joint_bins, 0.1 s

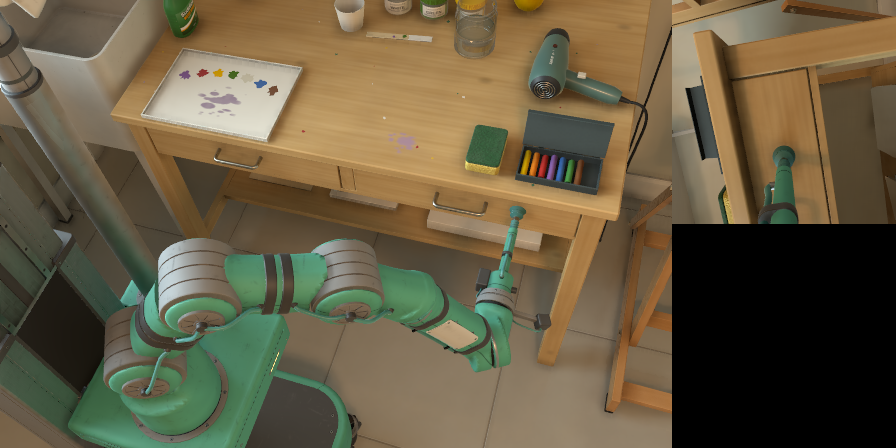R joints -28 39 57 54 87 91 -90, 541 559 45, 0 100 0, 0 0 -100, 0. Torso joints 345. Camera 583 -300 1239, -26 50 -82, 94 32 -11

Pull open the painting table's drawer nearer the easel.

130 126 130 130 125 130 126 0 128
